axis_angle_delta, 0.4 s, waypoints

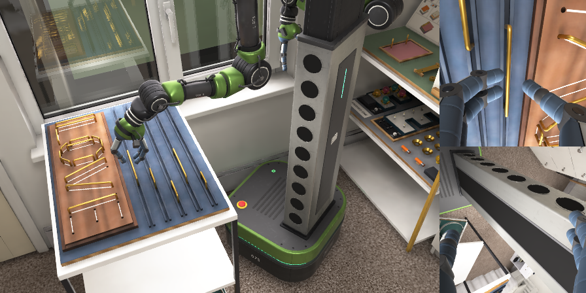R 65 -146 911, -65 27 -71, -76 -20 62, 126, tips 0 -75 146, 12 74 147, -12 74 147. L 243 593 860, 11 15 -98, 53 83 18, 22, tips 0 20 145, 12 -19 146, -12 -19 147. Base. Camera -614 1145 1754, 49 -56 -67, -78 -62 -5

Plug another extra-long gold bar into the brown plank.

right position: 0.1 0.1 0.0
left position: -0.8 0.0 -0.4; rotation: 0.45 -0.07 0.89 2.9; gripper: 2.2; thumb: 0.0 0.0 0.0; index: 0.0 -0.1 0.0; middle: 0.0 0.0 0.0
base: 0.0 0.0 0.0
